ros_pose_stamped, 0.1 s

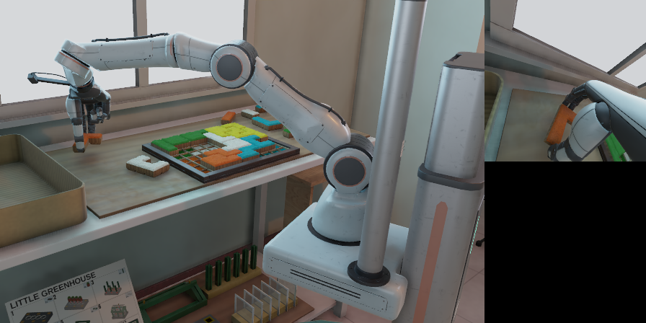R 827 127 77, 0 -1 -100, 63 -78 0, 98, tips 22 5 177, 33 125 178, 9 125 178, -14 57 89, -30 56 81. Base. Camera -276 1069 570, 47 -80 -37, -85 -52 4
pose: {position: {x: 0.8274, y: 0.1269, z: 0.0765}, orientation: {x: 0.942, y: 0.335, z: -0.002, w: 0.002}}
gripper: {position: 0.0983}
thumb: {thumb_x: 0.0218, thumb_y: 0.0054, thumb_z: 0.1768}
index: {index_x: 0.0334, index_y: 0.1251, index_z: 0.1780}
middle: {middle_x: 0.0089, middle_y: 0.1248, middle_z: 0.1780}
ring: {ring_x: -0.0137, ring_y: 0.0567, ring_z: 0.0889}
little: {little_x: -0.0298, little_y: 0.0559, little_z: 0.0805}
base: {forward: 0.0000, left: 0.0000, turn_left: 0.000}

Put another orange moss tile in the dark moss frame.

pose: {position: {x: 0.8273, y: 0.1276, z: 0.0944}, orientation: {x: 0.942, y: 0.336, z: -0.004, w: 0.002}}
gripper: {position: 0.0833}
thumb: {thumb_x: 0.0226, thumb_y: 0.0261, thumb_z: 0.1768}
index: {index_x: 0.0326, index_y: 0.1135, index_z: 0.1780}
middle: {middle_x: 0.0089, middle_y: 0.1132, middle_z: 0.1770}
ring: {ring_x: -0.0137, ring_y: 0.0577, ring_z: 0.0849}
little: {little_x: -0.0288, little_y: 0.0569, little_z: 0.0775}
